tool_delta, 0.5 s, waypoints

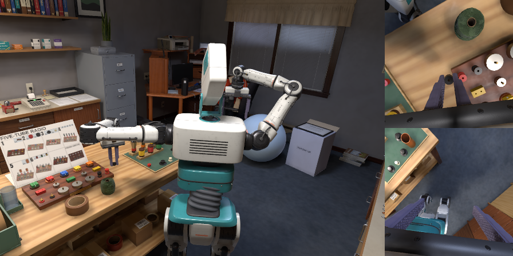R 268 478 1415, 0 100 0, 100 0 -5, 128. L -426 789 1338, 0 100 0, -85 0 -53, 21. Base. Camera 884, 2 37 93, 100 -5 0

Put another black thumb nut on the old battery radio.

R500500500 L536647500501500433479 B500500500
